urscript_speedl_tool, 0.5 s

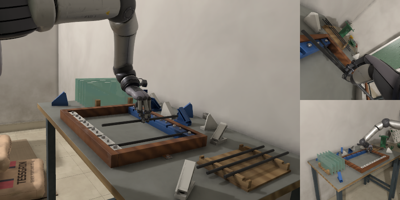R 0 242 798, 15 97 -21, 52 -26 -81, 4, tips 13 29 105, 20 45 106, 5 47 105, -9 35 49. Base. Camera 1113, 2 22 98, 100 -7 0

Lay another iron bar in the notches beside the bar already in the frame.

speedl(in_tool([-0.011, -0.024, 0.017, -0.01, 0.00, 0.01]), a=5)
rq_move(255)
set_thumb([0.000, 0.000, 0.000])
set_index([0.000, 0.000, 0.000])
set_middle([0.000, 0.000, 0.000])
set_ring([0.000, 0.000, 0.000])
set_base([0.000, 0.000, 0.000])
